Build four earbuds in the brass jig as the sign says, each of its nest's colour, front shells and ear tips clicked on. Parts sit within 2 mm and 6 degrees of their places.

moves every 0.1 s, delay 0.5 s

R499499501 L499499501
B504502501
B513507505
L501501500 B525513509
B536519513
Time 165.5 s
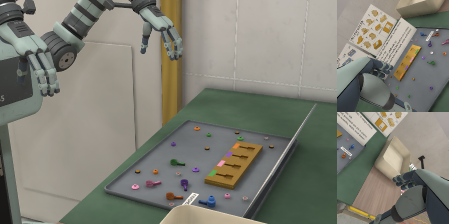C522 R438572459499600500577501436081t513490603i518589604m503590605r489590602e356534485 L494578541501600500423501564081t513510603i518411604m503411605r489410602e462538621

R504502500 B545524515
B549527517
B549527517
B545524516
B538520513
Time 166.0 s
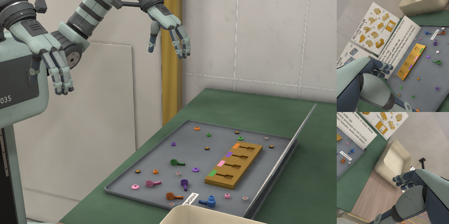C522 R447571458499600500578501438081t513490603i518589604m503590605r489590602e363534483 L502577542501600500422501562081t513510603i518411604m503411605r489410602e467538621

B527515510
B515508506
hold
hold
L497498499
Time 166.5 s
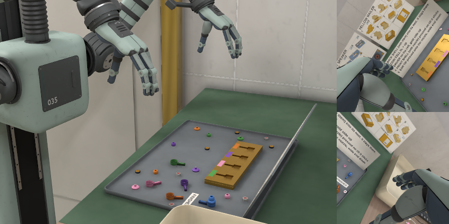C522 R485572458498600500582501443081t513490603i518589604m503590605r489590602e397534478 L534578545500600500418500557081t513510603i518411604m503411605r489410602e493538622

hold
hold
hold
hold
hold
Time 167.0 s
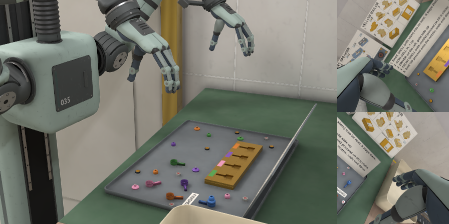C522 R491571459499600500583501444081t513490603i518589604m503590605r489590602e407533477 L539577546501600500417501556081t513510603i518411604m503411605r489410602e500537623

hold
Li499500500m500510501r500506501
R500500500 L500500500i497500500m500537490r500528499
Li496500500m501549470r501552479
Li496500500m502537462r502548457
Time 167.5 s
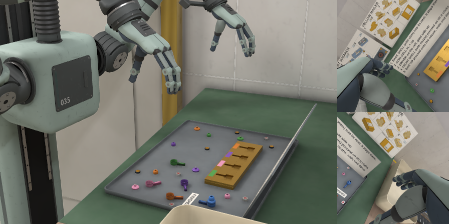C522 R492572459499600500583501444081t513490603i518589604m503590605r489590602e408534477 L540578546501600500417501556081t513510603i518411604m503411605r489410602e501538623

Lm502517470r500527459
Lm501504487r501505474
Lm500502494
Lm500501496r501499496
L497502497t500497501i500503501r500500498
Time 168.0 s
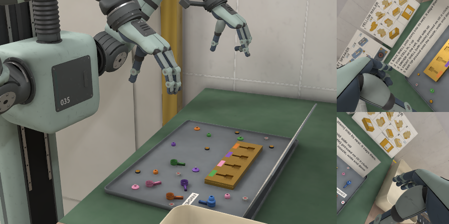C522 R492572459499600500583501444081t513490603i518589604m503590605r489590602e408534477 L540578546501600500417501556065t513510603i514411604m504455587r491452592e501538623

L493508490500499500500t500494501i500507500
L489515480500498500500t500492500i500510496
L484522470500498500500t500490495i500510491
L481527464500497500500t500489490i500509488
L480528462500497500500t500489487i500509490
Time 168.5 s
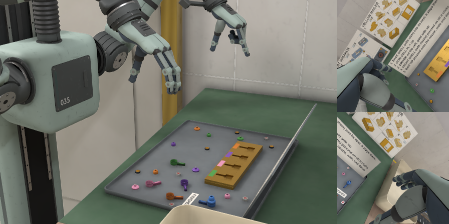C522 R492572459499600500583501444081t513490603i518589604m503590605r489590602e408534477 L540578546501600500417501556060t513511603i513412604m505464563r492466556e501538623

L481529463500497500500t500490490i501509494
L481529463499497500500t500490495i501510498
L481530463499497500500t501490498i501505500e501508456
L481530463t500495499i500505500e500510455
L481531463500498500500t500498500i500503500e496512454
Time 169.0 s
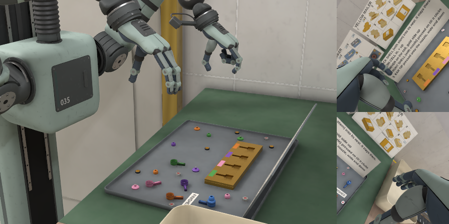C522 R492572459499600500583501444081t513490603i518589604m503590605r489590602e408534477 L533589531501600500415500553036t513495598i513429595m505464563r491466555e502537612

L481531463500497499500i500503500e493514453
L481531463500497499500t500499500
L481532464499497500500t501497500
L482532465499497500500t501497499i501503499m500500499
L484530468t500499500i500501500m500499500
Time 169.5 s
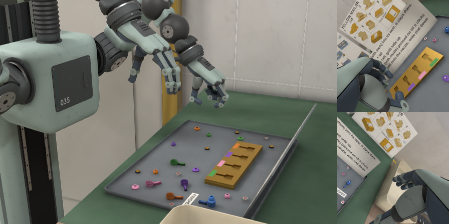C522 R492572459499600500583501444081t513490603i518589604m503590605r489590602e408534477 L522606511500600500413500549018t514483590i514440591m505464563r491466555e502539589

L486525472500498500500t500499500i500501500
L489518480i500499500
L493511488499499500500i500499500
L497505496
Lm500501500
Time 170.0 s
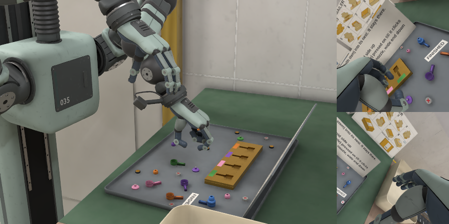C522 R492572458499600500583501444081t513490603i518589604m503590605r489590602e408533477 L512624490500600500410500544014t514480590i514443591m505464562r491466555e495548564

L500499501
hold
hold
hold
hold
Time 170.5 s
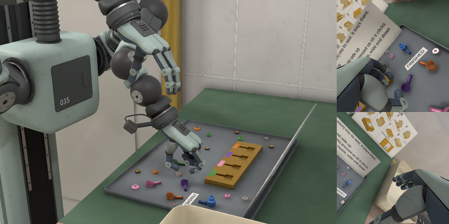C522 R492572458499600500583501444081t513490603i518589604m503590605r489590602e408533477 L508631482500600499409500542014t514479590i514442591m505463563r491466555e489556553

L500498503
hold
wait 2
L499505501
L499511500
L499513500
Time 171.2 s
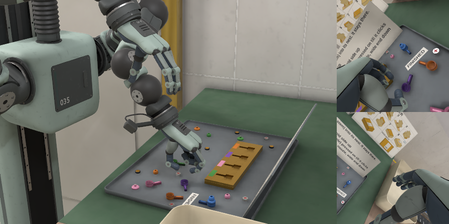C522 R492572458499600500583501444081t513490603i518589604m503590605r489590602e408533477 L508631482500600499409500542014t514479590i514442591m505464563r491466555e489556553

L499511500
L499507501
L500504501
L500503502
hold
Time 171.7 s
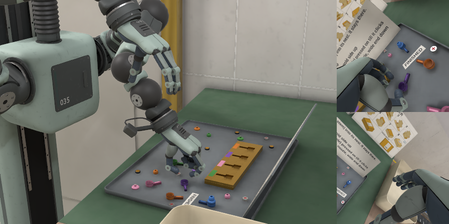C522 R492572458499600500583501444081t513490603i518589604m503590605r489590602e408533477 L508634482500600499409500542014t514479590i514442591m505464563r491466555e490557553

hold
Lt500498500i500501500
Lt500495500i500505500
hold
Li501505500
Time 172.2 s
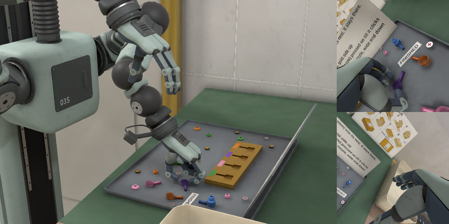C522 R492572458499600500583501444081t513490603i518589604m503590605r489590602e408533477 L508638482500600499409500542014t514479590i514442591m505464563r491466555e490559551

Li501505500
Lt500498500i500505500
Li500505500
Lt501501499i500501499
L499500501t501498498i501502498m500500498r500500498
Lm500500497
Lt500496499i500503499r500500497
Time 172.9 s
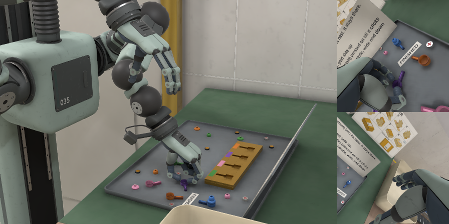C522 R492572458499600500583501444081t513490603i518589604m503590605r489590602e408533477 L508638482500600499409500542006t514474590i515448591m505464562r491466555e490559551

L500498501t500497499m500500497
L500496501m500500497r500500498
L500493501r500500498
L500491502m500500498
hold
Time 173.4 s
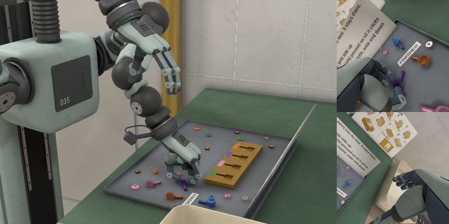C522 R492572458499600500583501444081t513490603i518589604m503590605r489590602e408533477 L507638482500600499409500542005t515475590i516450591m505464561r491466554e490559551

Lm500499499r500499499
L499499501
hold
hold
L500499501
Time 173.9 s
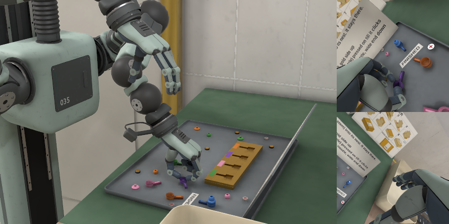C522 R492572458499600500583501444081t513490603i518589604m503590605r489590602e408533477 L508635482500600499409500542005t515475590i515450592m505464557r492466551e490558552

L501499502500502499500
L503499504500506499500
L506498506500510499500
L509497508500515499500
L510497509499518499500
L510498509499518498500e522497523
L510498509499519498500e522499524
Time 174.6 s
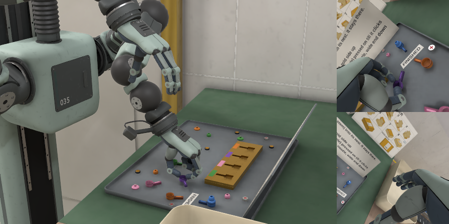C522 R492572458499600500583501444081t513490603i518589604m503590605r489590602e408533477 L508635482501600499410501543006t515475590i515450592m505463556r491465550e490557552

L510498509499519498500e520499524
L510497509499518498500e519500524
L510497510499518499500
L510498510499519499500
L510498509499519499500
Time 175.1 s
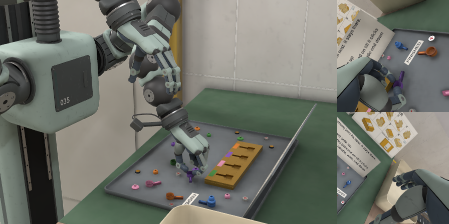C522 R492572459499600500583501444081t513490603i518589604m503590605r489590602e408533477 L512634485503600498425503566006t515475590i515450592m505463556r491465550e499554562

L510498509499518499500
L511498509498518498500
L511498509498518498500
L510498509499519499500t499497499i501504498
L510499509499519499500
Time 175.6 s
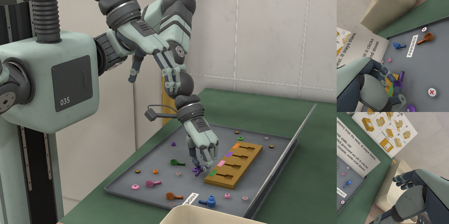C522 R492572459499600500583501444081t513490603i518589604m503590605r489590602e408533477 L518633490506600495453507588006t515475590i515450592m505463556r491465550e509554576

L510499509498518499500
L511499509498518499500
L510499509498519500500
L510499509498519500500
L511499509498518499500
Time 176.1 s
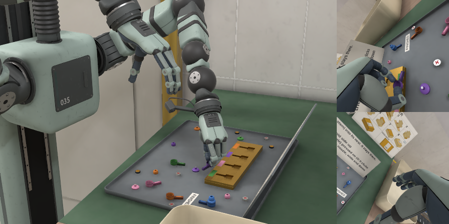C522 R492572459499600500583501444081t513490603i518589604m503590605r489590602e408533477 L524632494506599491486510599006t515475590i515450592m505463556r491465550e516556587

L510499508498518499500
L510499508498518500500
L510500509498518500500
L510499509498518500500
L510500509498519500500
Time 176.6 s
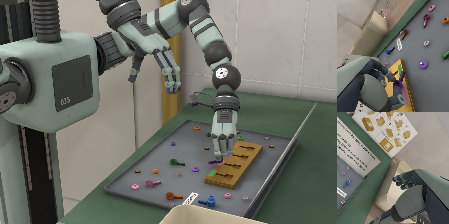C522 R492572459499600500583501444081t513490603i518589604m503590605r489590602e408533477 L530632498503599486521513597006t514475591i515450592m505463556r491465550e520561593

L511500508498519500500
L511500508498518501500
L510500508498518501500
L509500508498518501500
L509500508499516501500
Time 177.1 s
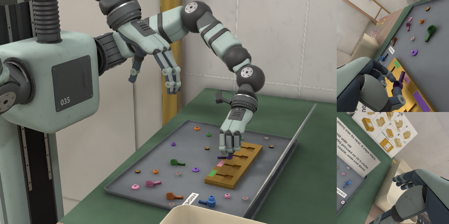C522 R492572459499600500583501444081t513490603i518589604m503590605r489590602e408533477 L536632502499598482553516584006t514475591i515450592m505463556r491465550e522566592

L508500507499514500500
L505499505499511500500
L502499503499506500500
L500499502500502500500
hold
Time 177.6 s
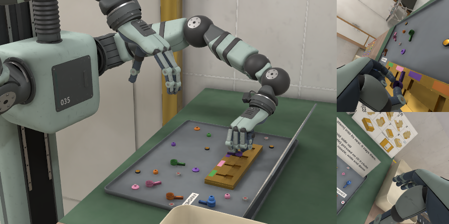C522 R492572459499600500583501444081t513490603i518589604m503590605r489590602e408533477 L542632506491598480578520559006t514475591i515450592m505463556r491465550e523575584

hold
L498500501
hold
hold
hold
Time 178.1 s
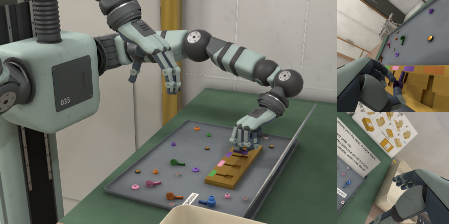C522 R492572459499600500583501444081t513490603i518589604m503590605r489590602e408533477 L545632508487597481587521545006t514475591i515450592m505463556r491465550e522583578

hold
L497499501
hold
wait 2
L499501500504496500500
L499503499508493499500
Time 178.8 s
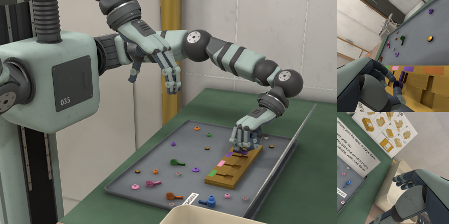C522 R492572459499600500583501444081t513490603i518589604m503590605r489590602e408533477 L545632508487597481587521546006t514475591i515450592m505463556r491465550e522583578

L499503499506495499500
L499503500
L500502502
hold
L499500502
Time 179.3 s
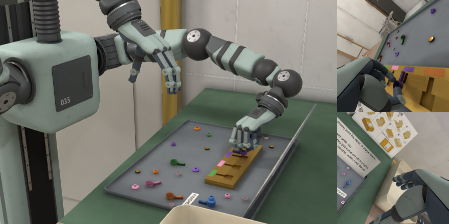C522 R492572459499600500583501444081t513490603i518589604m503590605r489590602e408533477 L545633508488598484585519550006t514475591i515450592m505463556r491465550e522582578

L498501501501500499500
L498501500504500496500
L498501499508501493500
L497501499511501492500
L497500499511500492500
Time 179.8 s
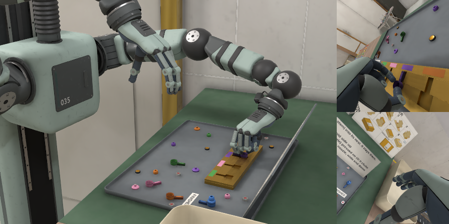C522 R492572459499600500583501444081t513490603i518589604m503590605r489590602e408533477 L545634508489599487583516553006t514475591i515450592m505463556r491465550e521581577

L498500500506500495500
L499499501
hold
hold
Lt500498499i500503499
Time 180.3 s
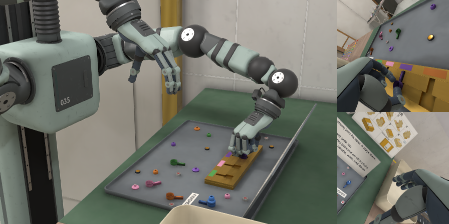C522 R492572459499600500583501444081t513490603i518589604m503590605r489590602e408533477 L545635508499600500585501553006t514475591i515450592m505463556r491465550e519578573

L498500501500499500500t500499500i500501500
Lt500501500i500499500
hold
Lt500502500i500498500
L499499501t500504500i499494500m500500503r500501502
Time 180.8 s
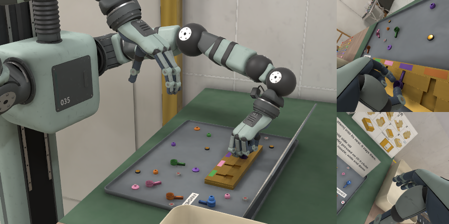C522 R492572459499600500583501444081t513490603i518589604m503590605r489590602e408533477 L545635508502600504585496553006t514475591i515450592m505463556r491465550e517577571

L499496501t500505500i499493500m500501504r500501504
L497493501t500503500m500500505r500501504
L489494497500501500500r500500503
L479496492500503500500t501499500m500500502r500500502
L467497485499505500500
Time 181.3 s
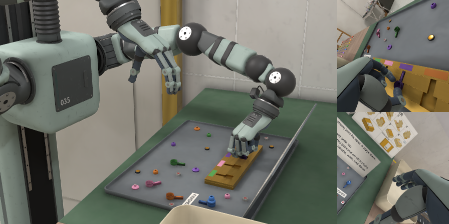C522 R492572459499600500583501444081t513490603i518589604m503590605r489590602e408533477 L545635508502600504584496554008t514476591i515449592m505463556r491465550e517576571

L457498480499506500500m500500501
L454498479499507500500
L453498478499507501500
L454500479498507501500
L454501479498507501500
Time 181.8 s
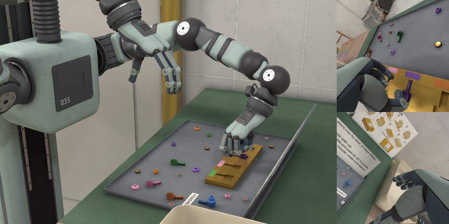C522 R492572459499600500583501444081t513490603i518589604m503590605r489590602e408533477 L539633505502600504586497551014t514480591i514442592m505463562r492466555e516573571

L453502479499507501500
L455502480499507501500
L457502480499507501500
L461503483499506501500
L470503487499504500500
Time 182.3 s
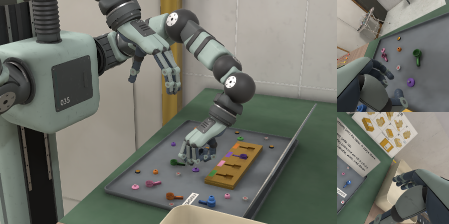C522 R492572459499600500583501444081t513490603i518589604m503590605r489590602e408533477 L514633493501600501592498539014t514479591i514442592m505463562r492466555e510566566

L479502491499503500500
L489500496
hold
hold
hold
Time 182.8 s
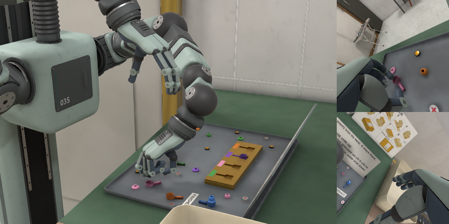C522 R492572458499600500583501444081t513490603i518589604m503590605r489590602e408533477 L491635482500600500596500528014t514479591i514442592m505463562r492466555e502567556

hold
hold
hold
L501500502
hold
hold
